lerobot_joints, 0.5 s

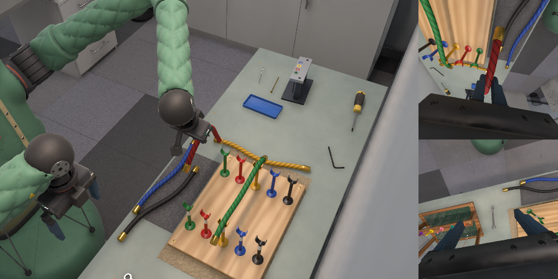R joints 106 44 -77 109 109 -108 70, 673 -163 288, 0 0 -100, 0 100 0, 110. L joints 128 34 -118 100 105 -101 143, 770 215 228, 2 41 -91, -100 5 0, 14. Torso joints 463. Camera 1187 -440 1097, -34 57 -75, 87 49 -2
{"right_j1.pos": 106.0, "right_j2.pos": 43.9, "right_j3.pos": -76.9, "right_j4.pos": 109.2, "right_j5.pos": 109.2, "right_j6.pos": -108.4, "right_j7.pos": 69.6, "right_grip.pos": 100, "left_j1.pos": 127.9, "left_j2.pos": 34.4, "left_j3.pos": -118.0, "left_j4.pos": 100.0, "left_j5.pos": 104.6, "left_j6.pos": -100.8, "left_j7.pos": 142.9, "left_grip.pos": 12, "t1.pos": 462.7}

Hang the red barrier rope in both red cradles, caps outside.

{"right_j1.pos": 105.9, "right_j2.pos": 43.9, "right_j3.pos": -76.9, "right_j4.pos": 109.2, "right_j5.pos": 109.2, "right_j6.pos": -108.4, "right_j7.pos": 69.7, "right_grip.pos": 100, "left_j1.pos": 129.4, "left_j2.pos": 27.9, "left_j3.pos": -116.1, "left_j4.pos": 85.6, "left_j5.pos": 107.4, "left_j6.pos": -106.4, "left_j7.pos": 135.8, "left_grip.pos": 0, "t1.pos": 463.2}
